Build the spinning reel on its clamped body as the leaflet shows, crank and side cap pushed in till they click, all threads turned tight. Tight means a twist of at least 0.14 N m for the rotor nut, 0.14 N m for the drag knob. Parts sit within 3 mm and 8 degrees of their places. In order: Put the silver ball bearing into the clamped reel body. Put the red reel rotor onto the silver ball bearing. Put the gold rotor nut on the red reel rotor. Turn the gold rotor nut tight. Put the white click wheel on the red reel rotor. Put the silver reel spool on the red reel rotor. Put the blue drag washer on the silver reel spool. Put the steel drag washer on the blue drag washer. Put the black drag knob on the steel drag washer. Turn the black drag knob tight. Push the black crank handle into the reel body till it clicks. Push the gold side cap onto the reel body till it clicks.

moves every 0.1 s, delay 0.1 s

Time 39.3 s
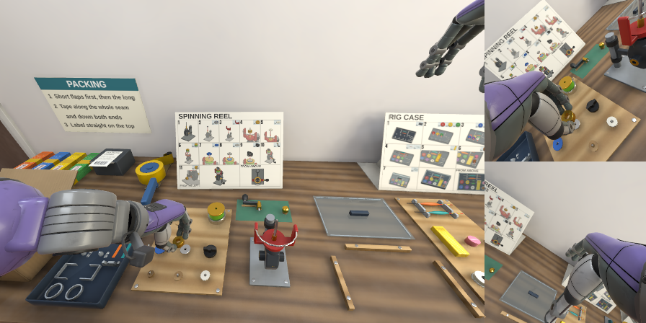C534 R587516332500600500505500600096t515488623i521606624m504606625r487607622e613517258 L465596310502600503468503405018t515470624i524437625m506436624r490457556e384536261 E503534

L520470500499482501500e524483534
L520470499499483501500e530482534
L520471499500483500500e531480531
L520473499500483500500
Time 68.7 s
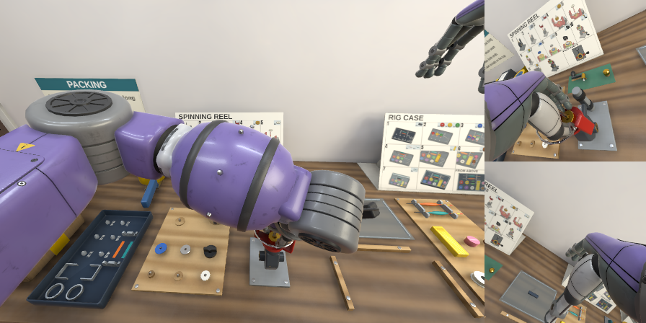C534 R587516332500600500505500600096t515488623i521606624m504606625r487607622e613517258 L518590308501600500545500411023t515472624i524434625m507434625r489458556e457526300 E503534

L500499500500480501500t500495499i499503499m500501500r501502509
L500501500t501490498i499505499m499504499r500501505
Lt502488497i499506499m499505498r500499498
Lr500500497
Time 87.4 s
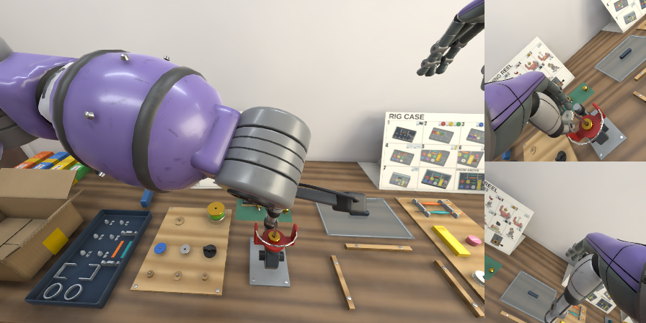C534 R587515332500600500505500600096t515488623i521606624m504606625r487607622e613516258 L516572308500600503478503402018t515469625i524436625m506436625r490458559e435513295 E503534

Le505497500
hold
hold
L499502500
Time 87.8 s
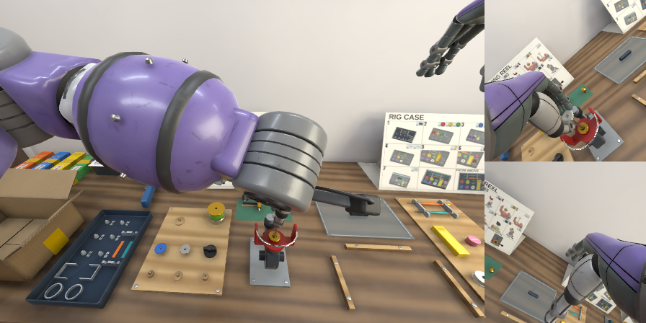C534 R587515332500600500505500600096t515488623i521606624m504606625r487607622e613517258 L518573308500600503479503402018t515469625i524436625m506436625r490458559e439513296 E503534

L499504499
L499506499501500500500
L500508500
L500511500
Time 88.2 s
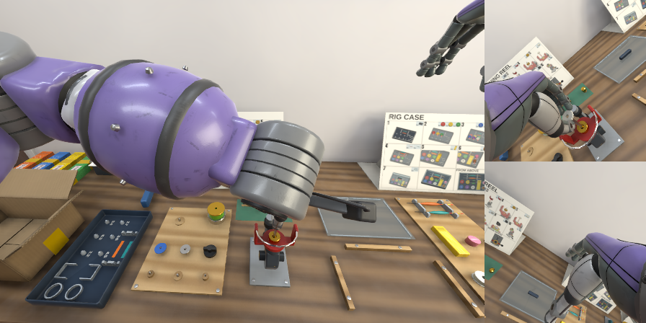C534 R587515332500600500505500600096t515488623i521606624m504606625r487607622e613517258 L517576308500600504478504402018t515469625i524436625m506436625r490458559e439514297 E503534

L500513500
L500519500
L500524500
L500521500
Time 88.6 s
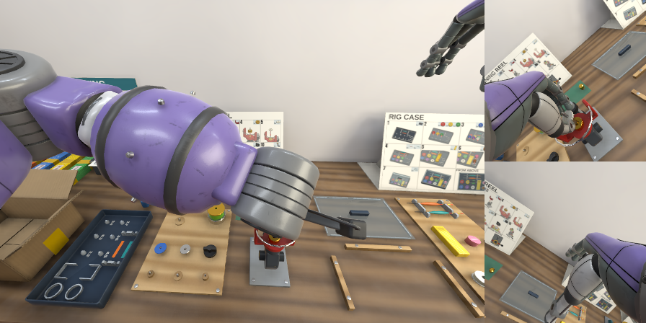C534 R587515332500600500505500600096t515488623i521606624m504606625r487607622e613517258 L518582308500600504478504402018t515469625i524437625m506436625r490458559e439518298 E503534

L500514500t500495499i499502500e500506502
L500508500t500498500i500501500m500501500e500502501
Lt500501500i500499500m500499500e499500500
Lt500501500m500498500
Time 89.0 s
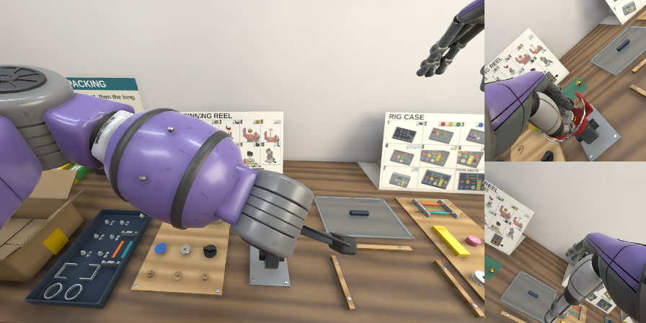C534 R587515332500600500505500600096t515488623i521606624m504606625r487607622e613516258 L517587308500600504478504402019t515470625i524436625m506436626r490458559e440521299 E503534

Lt500502500i500498500m500498500
Lt500502500i500497500m500497500
Lt500504500i500496500m500497500
Li500498500r500501502
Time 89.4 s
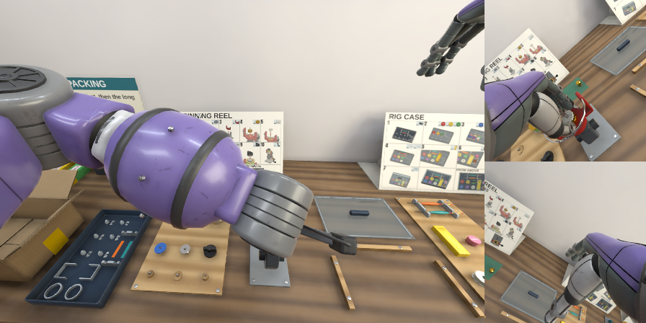C534 R587515332500600500505500600096t515488623i521606624m504606625r487607622e613516258 L517587308500600504478504402024t515472625i524434625m506433625r490458559e440521299 E503534

Lr500501504
Lr500501504
hold
hold
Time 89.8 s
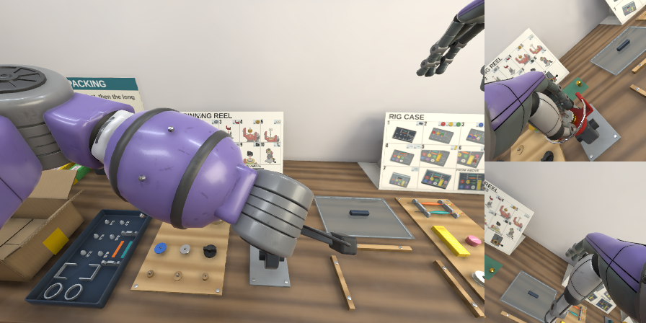C534 R587515332500600500505500600096t515488623i521606624m504606625r487607622e613516258 L517587308500600504478504402028t515474625i524432625m506432625r490459563e440521299 E503534

L500488500
L499474501t500502500i500499500m500499500r500500501
L496464504e490478493
L491463510500501500500i500498500r500501502e483479491
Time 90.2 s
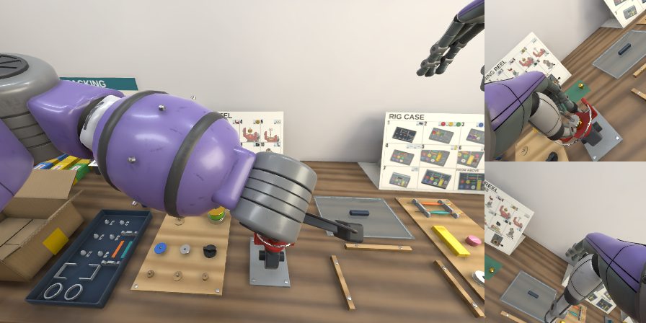C534 R587515332500600500505500600096t515488623i521606624m504606625r487607622e613516258 L517580308500600504478504402029t515475625i524432625m506431625r490459564e439518298 E503534

L484476518t500503500i500496500m500496500e474490492
L477492525499501500500t500501500i499498500m500498500e470500492
L474502528499502500500t500505500i499494500m500494500e468507492
L474504529t500501500i500499500m500499500e470509492
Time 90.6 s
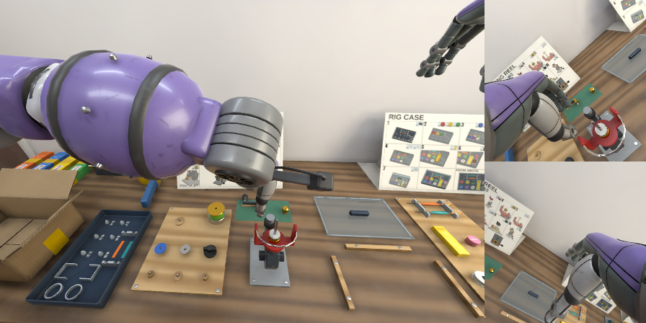C534 R587516332500600500505500600096t515488623i521606624m504606625r487607622e613516258 L509572317500600503477503403034t515478625i524429625m506428626r490460566e429513294 E503534

L474508529500502500500t500507500i500494500m500494500e474510492
L473514530t500501500i500499500m500499500e475512492
L472521531500502499500t500507500i500494500m500494500
L471528531t500501500i500499500m500499500
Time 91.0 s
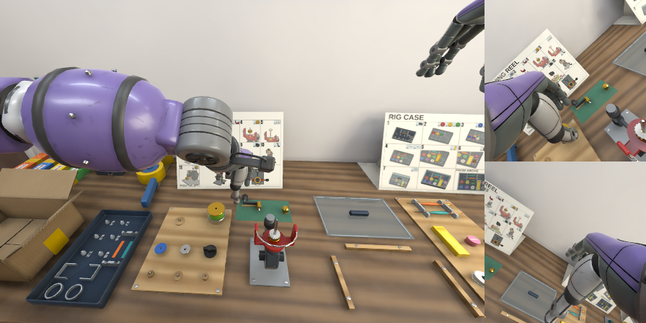C534 R587516332500600500505500600096t515488623i521606624m504606625r487607622e613517258 L498577330501600503474503403043t515482625i524424625m506424626r490460566e418518291 E503534

L470534532500502500500t500506500i500494500m500494500
L471537531t500501500i500499500m500499500
L472540531501501500500t500506500i500494500m500494500e490520496
L474540528501502500500t501501500i500499500m500499500e493518497
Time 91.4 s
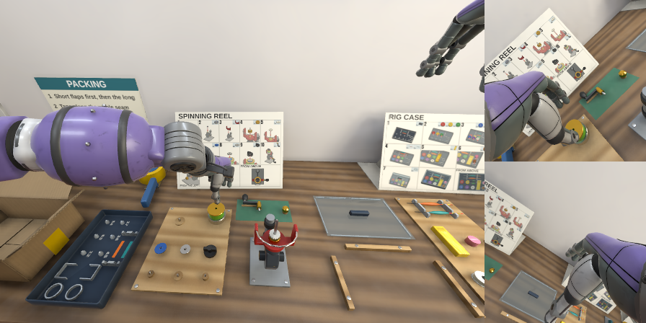C534 R587516332500600500505500600096t515488623i521606624m504606625r487607622e613517258 L485592343501600502471502404051t514486625i524420625m506420626r490460566e410528288 E503534

L484534517t501507500i500493500m500494500e497517499
L493527507m500495500e501514501
L499515502i500495500
hold
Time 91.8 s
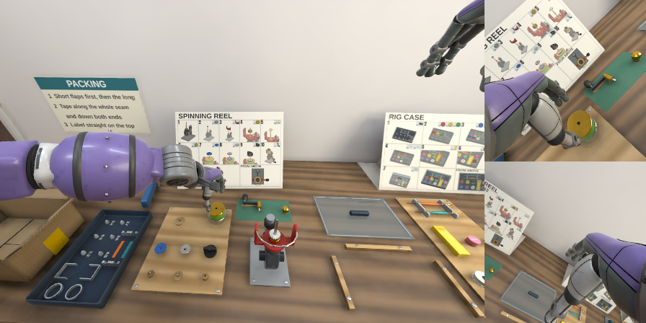C534 R587516332500600500505500600096t515488623i521606624m504606625r487607622e613517258 L479606350501600503470503405065t515493625i524413625m506413626r490460566e409536288 E503534

L500501500
L500500500
L500501500
L501507500
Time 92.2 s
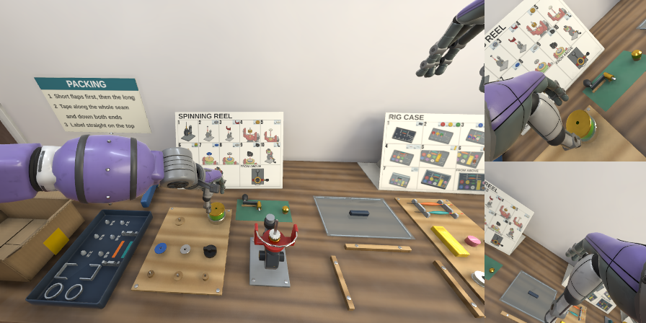C534 R587516332500600500505500600096t515488623i521606624m504606625r487607622e613517258 L479606350501600503470503405066t515493625i524413625m506413626r490460566e409536288 E503534

L501515500
L501519501
L500520501
L500516501
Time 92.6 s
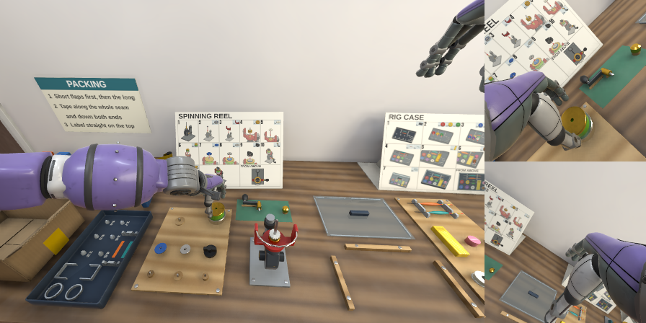C534 R587516332500600500505500600096t515488623i521606624m504606625r487607622e613517258 L479613350501600503470503405066t515493625i524413625m506413626r490460566e410539288 E503534

L500510500
hold
hold
L500500500
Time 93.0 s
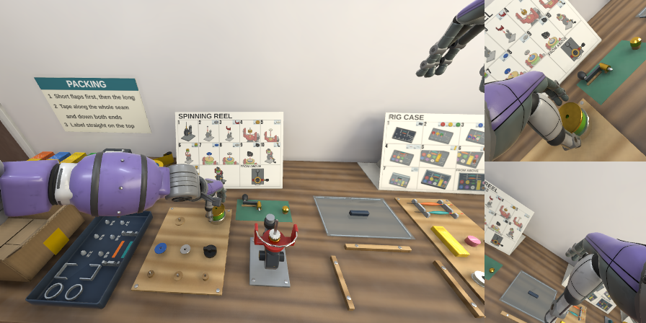C534 R587516332500600500505500600096t515488623i521606624m504606625r487607622e613517258 L479616350501600503470503405066t515493625i524413625m506413626r490460566e410542289 E503534

Lt500497500i500505500m500506500
Lt500491500i500511500m500511500
Li500512500m500512500
Lt500491500i500505500m500506500
Lt500502500m500501500
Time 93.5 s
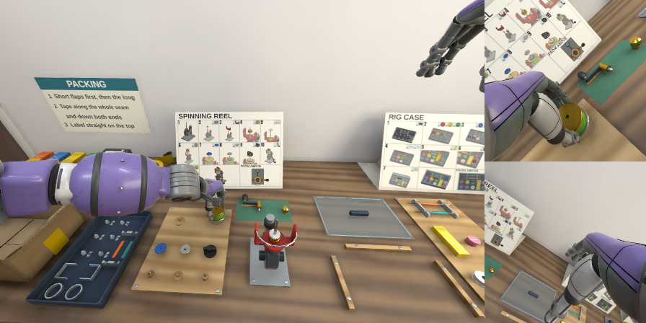C534 R587516332500600500505500600096t515488623i521606624m504606625r487607622e613517258 L479616350501600503470503405051t515488625i524422626m506422626r490460566e410542289 E503534

Lt500497499i500502500m500502499r500500499
Lt500492498i499504499m500504498r500500497
Lt500490499
Lt500489499i499506499m500506499r500500497
Lr500500497
Lt501490499
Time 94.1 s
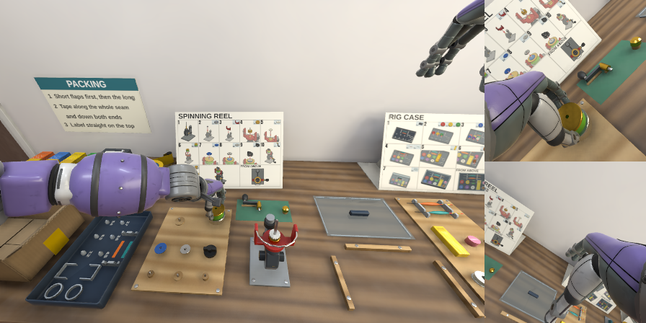C534 R587516332500600500505500600096t515488623i521606624m504606625r487607622e613517258 L479616350501600503470503405050t515487624i523422625m506423625r490460563e410542288 E503534

Lr500500497
Lr500499497
L500496500
L500489500
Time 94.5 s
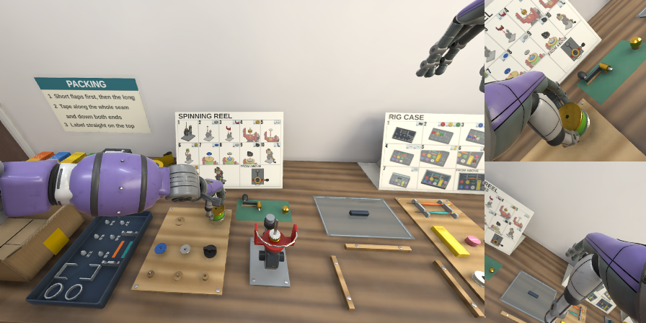C534 R587516332500600500505500600096t515488623i521606624m504606625r487607622e613517258 L479616350501600503470503405049t515487624i523422625m506423625r490460559e410542288 E503534

L502479497r500499498e498486500
L505469493e497480499
L509460489e498478499
L514454485i500506500r500499499e499477499
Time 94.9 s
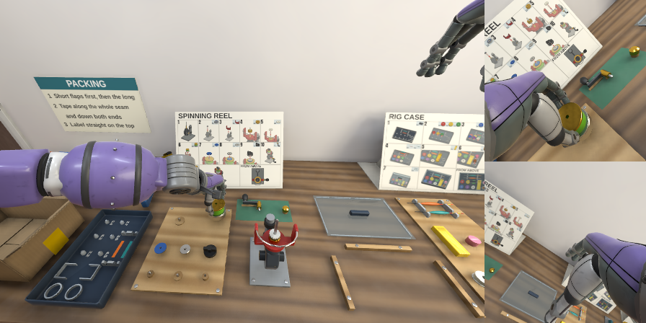C535 R587515332500600500505500600096t515488623i521606624m504606625r487607622e613517258 L480608349501600503470503405049t515487624i523422625m506423625r490458557e409537288 E503534

L517453482499500500500e503475500
L518451482
L518452481
L518452480
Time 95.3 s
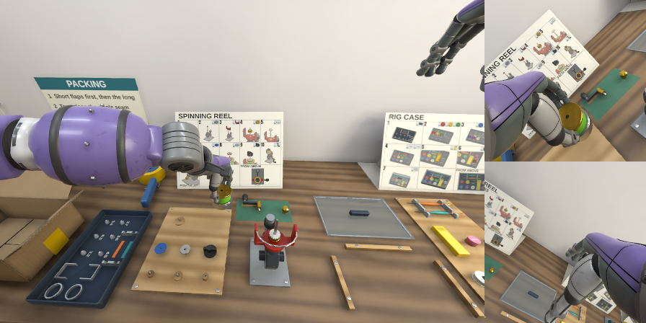C534 R587515332500600500505500600096t515488623i521606624m504606625r487607622e613517258 L487587342501600503470503405049t515487624i524423626m506424625r490457556e410526288 E503534

L520453478e510473500
L523459475e515472501
L528468470e520477504
L533480465e527481507
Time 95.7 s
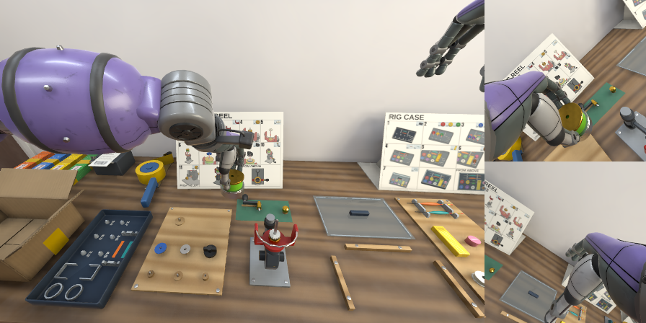C534 R587515332500600500505500600096t515488623i521606624m504606625r487607622e613517258 L496567332501600503470503405049t515487624i524423626m506424625r490457556e414515288 E503534

L536492462e530485509
L537500460e535488510
L531503466e533491508
L523503474e526492505
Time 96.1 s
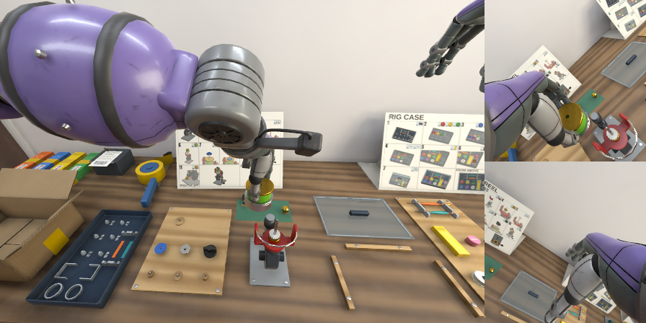C534 R587516332500600500505500600096t515488623i521606624m504606625r487607622e613517258 L511562316501600503470503405049t515487624i524423626m506424625r490457556e427508291 E503534

L513503485e516496503
L505502495
L501501499
hold
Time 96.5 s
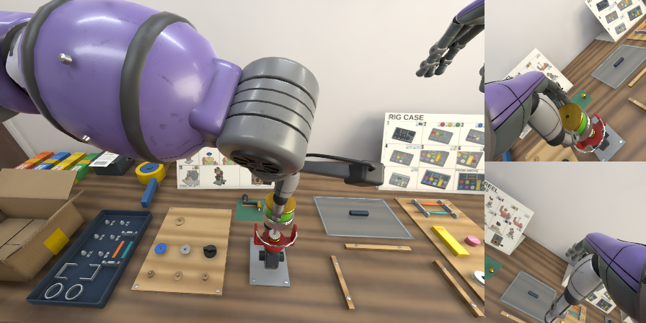C534 R587516332500600500505500600096t515488623i521606624m504606625r487607622e613517258 L517564308501600503470503405049t515487624i524423626m506424625r490457556e434506293 E503534

hold
L499503501500500498500
L499507501501500497500
L499510501
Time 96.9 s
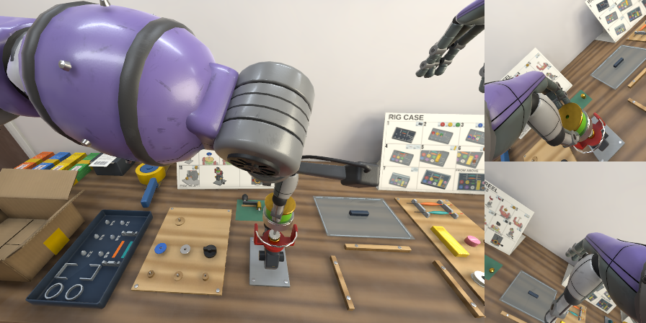C534 R587516332500600500505500600096t515488623i521606624m504606625r487607622e613517258 L517565309503600503470504405049t515487624i524423626m506424625r490457556e434507293 E503534

L500512500501500499500
L501519500
L500526500
L500525500
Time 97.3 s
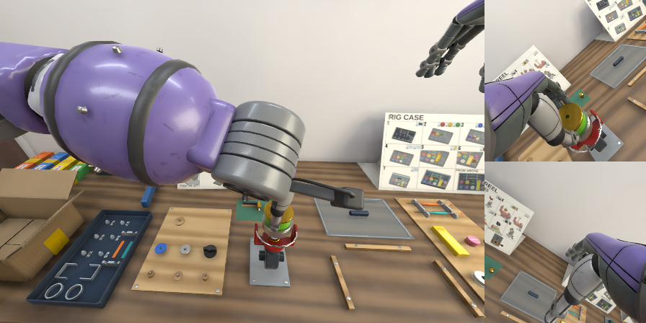C534 R587516332500600500505500600096t515488623i521606624m504606625r487607622e613517258 L517572309504600504470505405049t515487624i524423626m506424625r490457556e434511295 E503534

L500519500
L500513500e502506502
L500510500t500492499i499504499m500504499e502502501
L500505500t500497500i500501500m500501500
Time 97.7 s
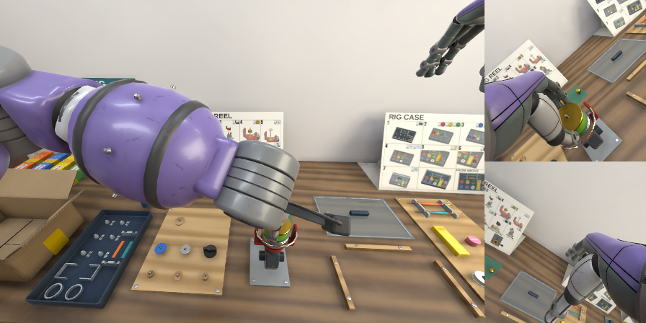C534 R587516332500600500505500600096t515488623i521606624m504606625r487607622e613516258 L517580309504600504470505405049t515487624i524423626m506424625r490457556e435516296 E503534

Lt500501500i500499500m500499500
Lt500501500i500499500
Lt500502500i500498500m500498500
Lt500502500i500497500m500498500
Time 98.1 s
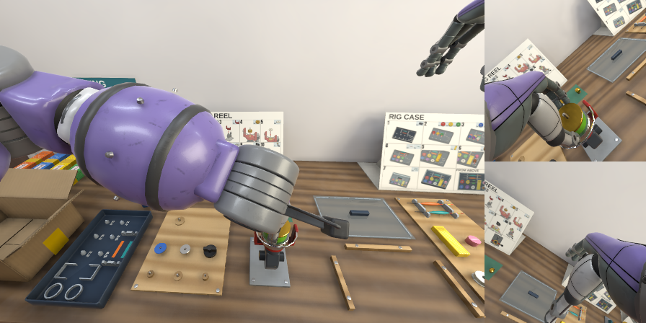C534 R587515332500600500505500600096t515488623i521606624m504606625r487607622e613517258 L517580309504600504470505405053t515489624i524421626m506422626r490457556e435516296 E503534

Lt500504500i500496500m500496500
Lt500505500
hold
Lt501505500
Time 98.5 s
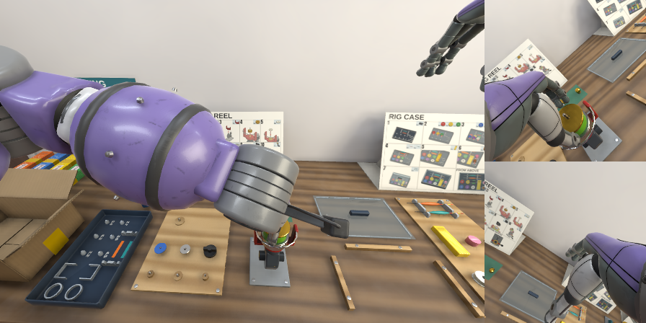C534 R587515332500600500505500600096t515488623i521606624m504606625r487607622e613517258 L517580309504600504470505405058t515491624i524417626m506418626r490457556e435516296 E503534

L500499499t501505500
L500490499t501506500
L500481499
L500477500t500503500
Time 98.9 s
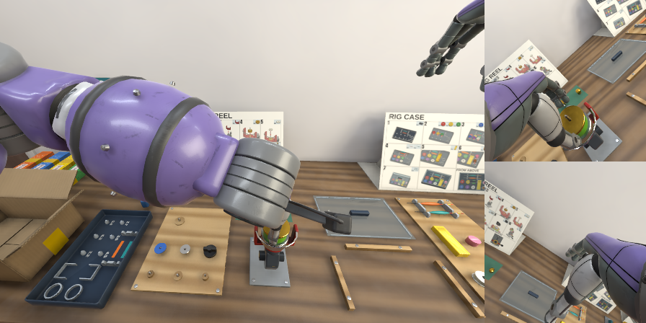C534 R587515332500600500505500600096t515488623i521606624m504606625r487607622e613517258 L517577308504600504470505405062t516495624i524417626m506418626r490457556e435515296 E503534

L499479500t499497500i500499500m500498500r500501504
L500486500t499495500r500502506
Lt499495500r500503507
L500500500r500501506
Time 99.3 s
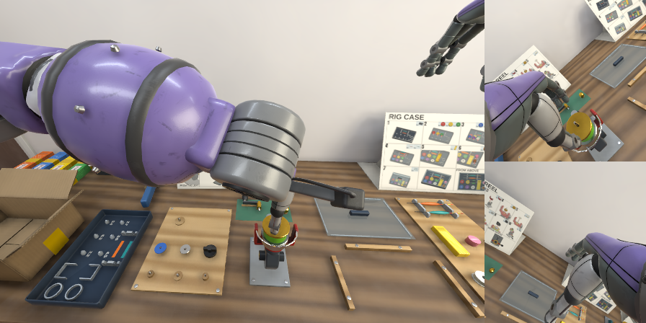C534 R587515332500600500505500600096t515488623i521606624m504606625r487607622e613517258 L517570309504600504470505405061t515493624i524417626m506416626r490459560e433511294 E503534

Lt500498500r500500504
hold
Lr500500502
Lt500501500i500499500m500501499r500500501
Lt500505501i498493501m499512496
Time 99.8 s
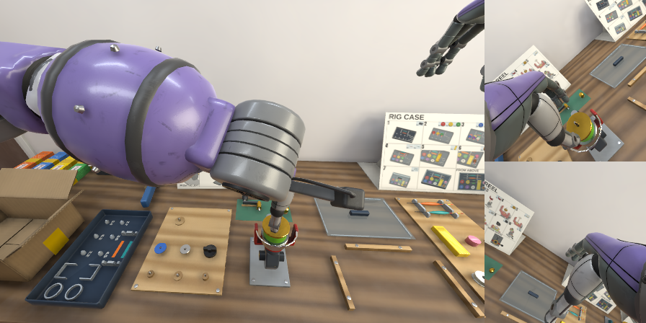C534 R587515332500600500505500600096t515488623i521606624m504606625r487607622e613517258 L517570309504600504470505405059t515490624i524416626m506416626r490460566e433511294 E503534

Lt500513500i495485500m499530480
Lt500518499i494481498m499536462
Lt500517498i493485497m500527458
Li498492498m500510472
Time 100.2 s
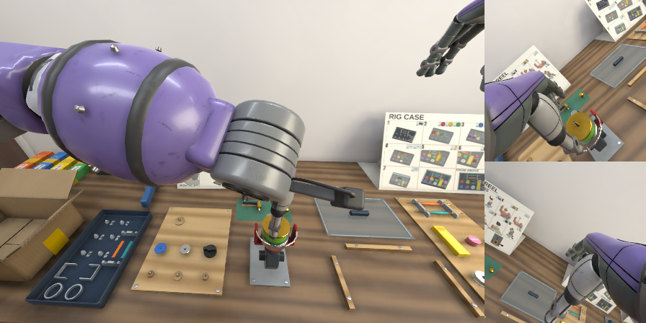C534 R587515332500600500505500600096t515488623i521606624m504606625r487607622e613517258 L517570309504600504470505405065t515505624i519399625m505451597r490460566e433511294 E503534

Lt500504499i497497499m501503488
Lm501501494
hold
Lm500500497
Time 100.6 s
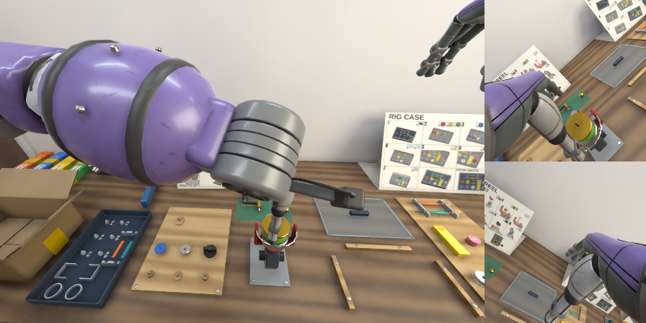C534 R587515332500600500505500600096t515488623i521606624m504606625r487607622e613517258 L517570309504600504470505405072t515512623i515394623m506456576r490460566e433511294 E503534

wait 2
L499500500t500496501i500505502
L491499502t500498501i500503501
L483498503t500496501i500505501e482498494
L478498504499500501500e478497492
